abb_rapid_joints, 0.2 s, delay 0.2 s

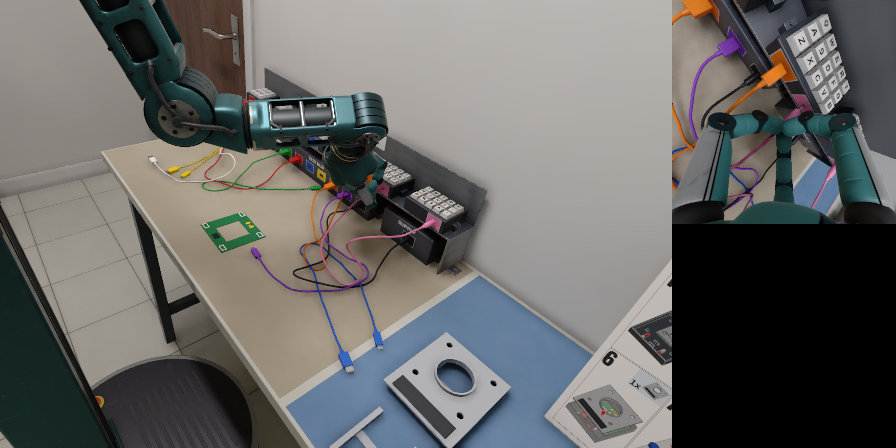R joints 31 13 82 36 -100 25, 515 -134 105, 60 -2 -80, 38 -88 30, 0, tips 0 -9 138, 6 3 135, -9 5 138. Torso joints 813. Base. Camera -30 -603 554, 56 57 -60, 76 -64 9
MoveAbsJ [30.7,13.4,81.6,36.2,-99.7,24.5], vmax, fine, tool0;
g_MoveTo 0.3;
Set_thumb [0.0,-9.2,137.6];
Set_index [5.5,3.2,135.0];
Set_middle [-8.5,4.9,137.9];
Set_torso [812.8];
Set_base [0.0,0.0,0.0];

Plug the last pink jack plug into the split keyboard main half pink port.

MoveAbsJ [29.7,15.5,78.9,36.1,-98.6,25.0], vmax, fine, tool0;
g_MoveTo 0.0;
Set_thumb [0.0,-1.6,132.1];
Set_index [-1.0,-0.3,130.5];
Set_middle [1.9,-1.0,129.4];
Set_base [0.1,0.0,0.0];
